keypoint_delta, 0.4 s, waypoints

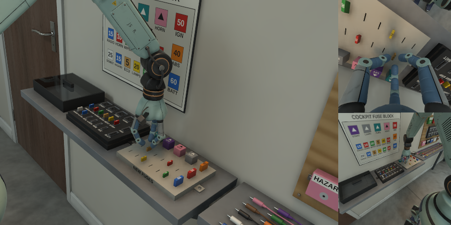R -9 499 805, 0 100 0, -70 0 71, 22, tips 0 -19 147, 16 9 146, -16 10 146. Base. Camera 552, 5 44 90, 99 -11 0

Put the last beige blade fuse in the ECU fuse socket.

R499512501504501496498501503t500500500i500500500m500500500 B500500500
